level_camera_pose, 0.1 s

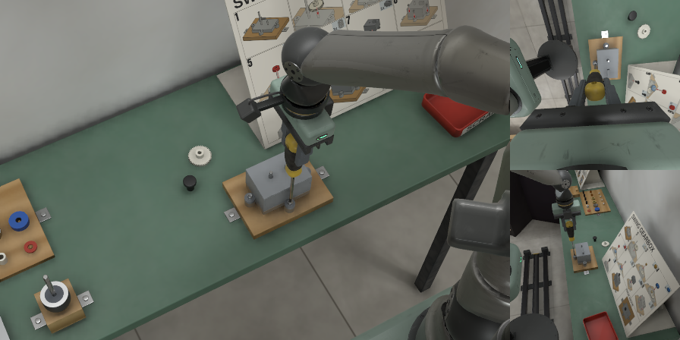R 75 1116 690, -4 100 -2, -48 0 88, 31. Camera 1331, 1 86 50, 100 -1 0
R519779423496600498452500588031

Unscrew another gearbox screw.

R519780422497600497428500570025
